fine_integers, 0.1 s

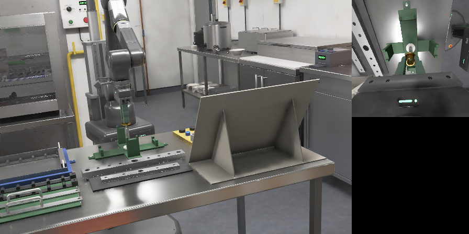R 457 -133 131, 0 0 -100, -98 19 0, 22. Base. Camera 1858 -686 524, -85 47 -26, 50 86 -8
45663,-13350,13124,-19980,24201,25,2207,0,0,0

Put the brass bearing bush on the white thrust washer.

45641,-13355,12017,-19990,24214,4,0,-1,-12,-1
